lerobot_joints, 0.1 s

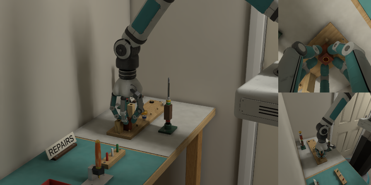R joints -3 48 96 0 36 5, 619 30 57, 0 0 -100, 100 -4 0, 30, tips 0 -22 147, 22 -7 147, 14 19 147, -13 19 147, -22 -7 147. Torso joints 824. Camera -236 1257 683, 52 -79 -34, -84 -55 0
{"j1.pos": -2.9, "j2.pos": 48.5, "j3.pos": 95.7, "j4.pos": 0.1, "j5.pos": 35.9, "j6.pos": 4.9, "grip.pos": 19, "thumb_x.pos": 0.0, "thumb_y.pos": -21.7, "thumb_z.pos": 146.8, "index_x.pos": 21.8, "index_y.pos": -6.8, "index_z.pos": 147.0, "middle_x.pos": 13.9, "middle_y.pos": 19.3, "middle_z.pos": 146.6, "ring_x.pos": -13.5, "ring_y.pos": 18.7, "ring_z.pos": 146.9, "little_x.pos": -22.0, "little_y.pos": -7.0, "little_z.pos": 146.7, "t1.pos": 824.4}

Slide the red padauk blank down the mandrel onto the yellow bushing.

{"j1.pos": -3.1, "j2.pos": 48.7, "j3.pos": 95.2, "j4.pos": 0.0, "j5.pos": 36.2, "j6.pos": 2.2, "grip.pos": 6, "thumb_x.pos": 0.0, "thumb_y.pos": -17.0, "thumb_z.pos": 146.9, "index_x.pos": 15.8, "index_y.pos": -4.8, "index_z.pos": 147.0, "middle_x.pos": 10.9, "middle_y.pos": 15.3, "middle_z.pos": 146.7, "ring_x.pos": -10.4, "ring_y.pos": 13.7, "ring_z.pos": 146.9, "little_x.pos": -17.0, "little_y.pos": -6.0, "little_z.pos": 146.7, "t1.pos": 824.4}
